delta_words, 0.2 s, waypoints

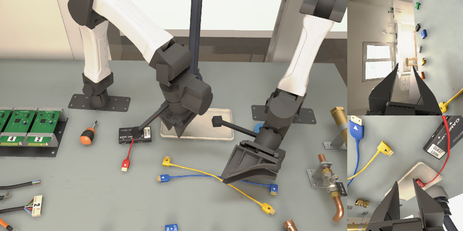R 4 671 559, 19 95 24, -72 -3 69, 35. L 124 624 384, -54 24 -81, 23 96 14, 30. Camera 737, 0 74 68, 100 0 0

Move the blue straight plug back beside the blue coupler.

R left 4 near 23 tipnear 2 cw 6 tipleft 3 open 3 L right 0
